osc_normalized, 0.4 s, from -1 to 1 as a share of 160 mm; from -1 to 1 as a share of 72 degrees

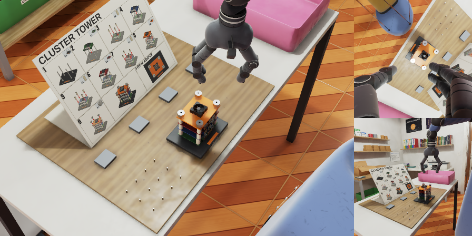R 528 -98 239, 3 4 -100, 63 78 5, 78, tips 0 -51 177, 15 49 178, -15 50 179. Camera -79 463 1088, 51 -35 -78, -57 -82 0

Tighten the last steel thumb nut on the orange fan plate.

[0.002, -0.003, 0.031, 0.000, 0.000, 0.000, -0.05, 0.000, 0.000, 0.000, 0.000, 0.000, 0.000, 0.000, 0.000, 0.000]
